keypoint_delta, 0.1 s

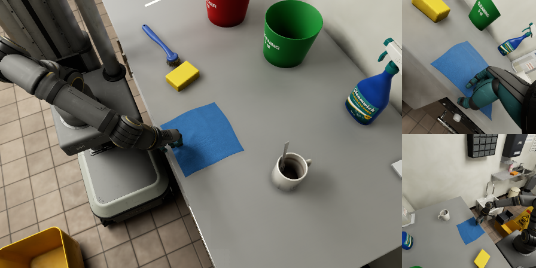R -110 828 407, -3 100 -2, 91 3 42, 15, tips 13 20 105, 13 60 105, 5 37 62. Camera 842, -2 88 48, 100 2 0

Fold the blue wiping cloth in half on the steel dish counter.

R465507486542504521534493516t500500500i500499500m500500500
